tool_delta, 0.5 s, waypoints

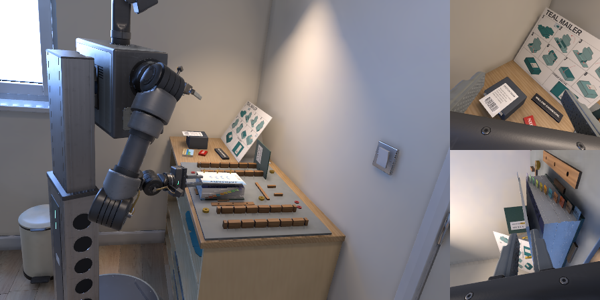R -36 561 1210, 82 11 56, 0 98 -18, 18. L -142 332 1769, 54 49 69, 79 -2 -61, 110. Base. Camera 652, 4 33 94, 99 -12 0

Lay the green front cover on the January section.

R508469507513484478500 L500500500 B500500500
